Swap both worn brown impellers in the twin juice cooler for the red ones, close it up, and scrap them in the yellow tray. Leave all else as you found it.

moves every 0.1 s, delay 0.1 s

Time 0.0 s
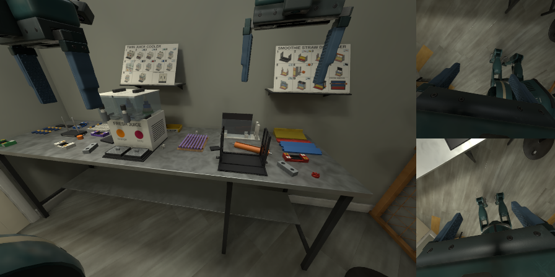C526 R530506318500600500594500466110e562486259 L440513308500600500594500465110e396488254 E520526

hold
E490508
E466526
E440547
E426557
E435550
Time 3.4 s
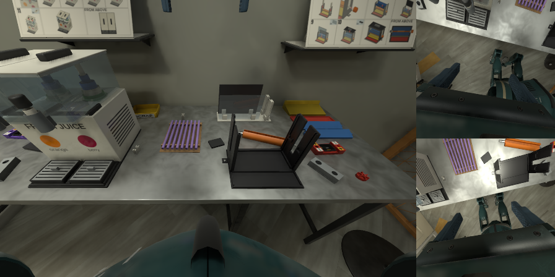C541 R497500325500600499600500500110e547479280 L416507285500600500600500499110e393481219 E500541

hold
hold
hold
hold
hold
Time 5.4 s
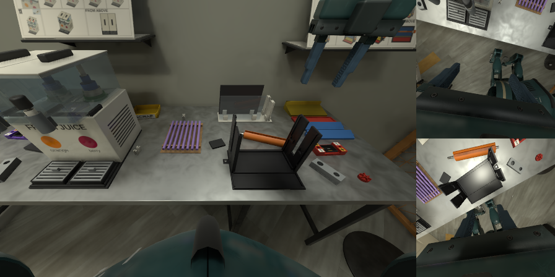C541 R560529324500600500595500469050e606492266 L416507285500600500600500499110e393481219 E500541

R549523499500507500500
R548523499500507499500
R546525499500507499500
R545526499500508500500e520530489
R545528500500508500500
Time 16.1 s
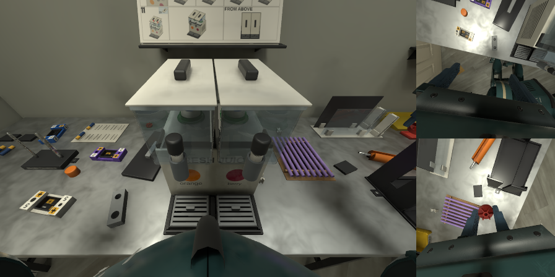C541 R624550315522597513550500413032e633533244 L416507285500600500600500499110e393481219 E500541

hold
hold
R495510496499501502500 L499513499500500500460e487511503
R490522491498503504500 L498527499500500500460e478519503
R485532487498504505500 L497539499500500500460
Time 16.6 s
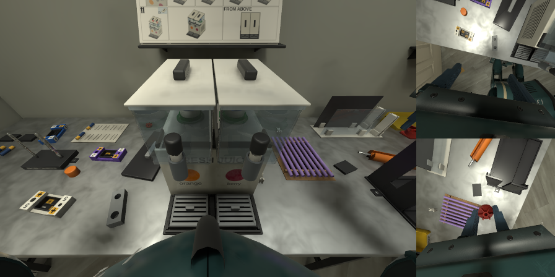C541 R623554313521597512549501413032e632533243 L415511284500600500600500499099e390483220 E500541

R483539484497504506500 L497548498500500500467
R482542483496505507500 L497551498
R480542483497505507500 L496551499e481525498
R480543483497505507500 L496552499e483525499
R481542483497505508500 L496551498e483527500
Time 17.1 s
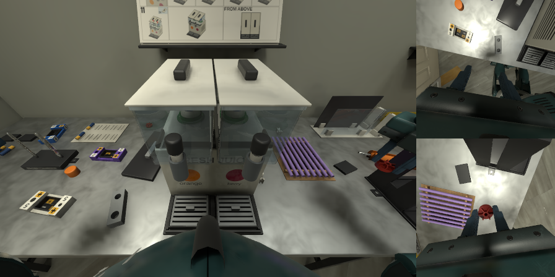C541 R613576304510599505540501409032e634541235 L413538284500600500600500499062e379497219 E500541

R483542485497504507500 L496551498e485527501
R485543487497504506500 L497550500e487524502
R491544492 L498547506e490517508
R496541496 L499541511e491514515
R499525499 L499524509e489521514
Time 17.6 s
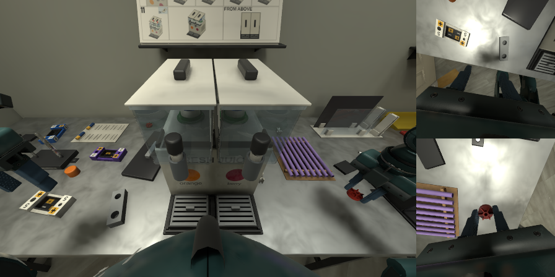C541 R606600298500600500534500406032e633545228 L412566285500600500600500499062e371510221 E500541

Le487532511
Le488535510
Le491530509
R500500500 L500500500500500500500e494526508
Le496522508
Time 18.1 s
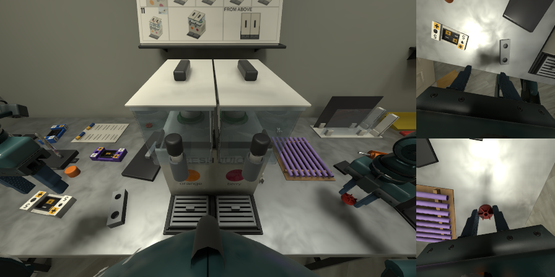C541 R606604298500600500534500406032e633545228 L412570287500600500600500499062e365525228 E500541

Le497518507
L499500500e498513505
Le498510503
Le499507503
Le498507503
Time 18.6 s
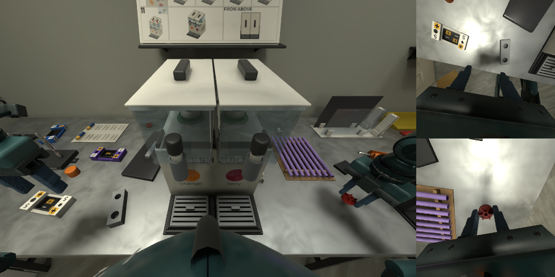C541 R606604298500600500534500406032e633545228 L412570287500600500600500499062e364534231 E500541

hold
Le499504501
hold
Le499504500
Le499503500
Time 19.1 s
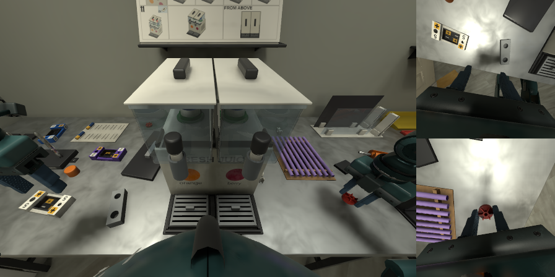C541 R606603298500600500534500406032e633545228 L412569287500600500600500499062e364536232 E500541

Le499503500
Le499503500
L501501501501500500488e499502501
R500506500 L501508515503500500500e499505509
R500514500 L502516532505500499500e500507519
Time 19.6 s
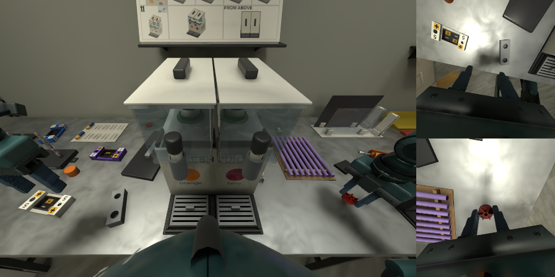C541 R606604298500600500534500406032e633545228 L412570288500600501600500499053e364536233 E500541

R500516500 L503518544506500499500e501509529
R500512500e501500502 L504513551507499500500e503510536
R500506500e501503500 L505509553508499500500e505498534
L505508554508500500500e506496533
L504508555508500500500e508500534
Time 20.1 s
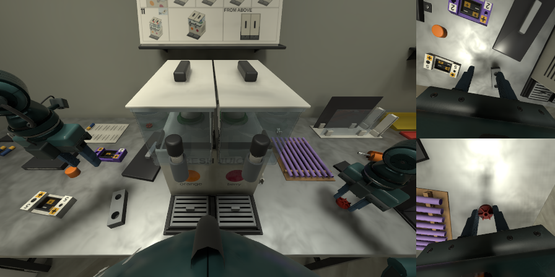C541 R606611297501600500535500406032e633546228 L414579313501599512600499500050e365541248 E500541

L504509555507500500500e510503534
L504508555508500500500
L504508553508500500500
L505509554507500500500
L505508555507500500500
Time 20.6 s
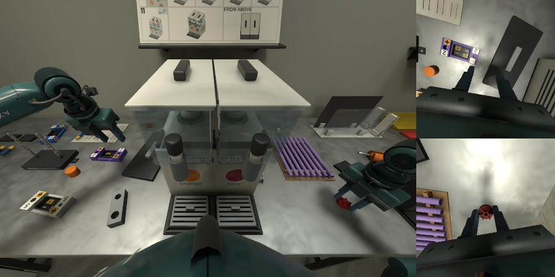C541 R606610297501600500534500406032e633546228 L416584343500597525600500499050e372542267 E500541

L504508554508499500500
L504508553508499500500
L505508554508500500500
L505508554508500500500
L504508553507500500500
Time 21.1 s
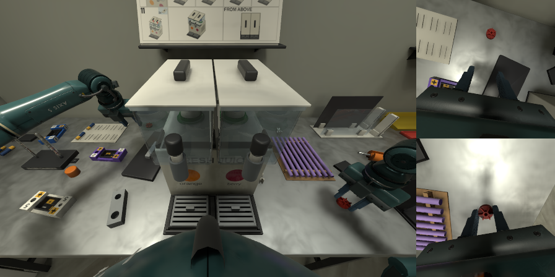C541 R606610297501600500534500406032e633546228 L419589373500593537600500500050e383545284 E500541

L504508553507500500500
L504509550508500499500
L503510545507499499500
L502511531505499500500
L501512515
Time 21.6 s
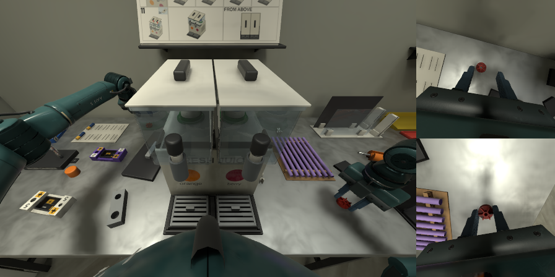C541 R606610297501600500534500406032e633546228 L421594398500588547600499500050e401548298 E500541

L499509505
hold
hold
hold
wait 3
R500500500500500500516 L495513501
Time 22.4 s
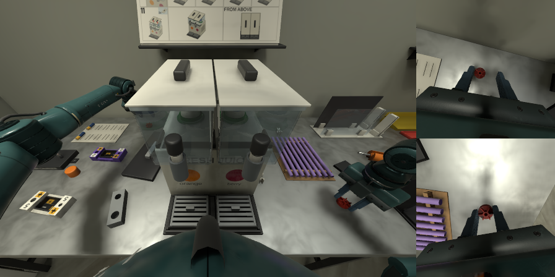C541 R606610297500600500534500406032e633546228 L421597401500587549600500500050e405549300 E500541

L491526503
L494529503
L498524501
L500517500
L499511500
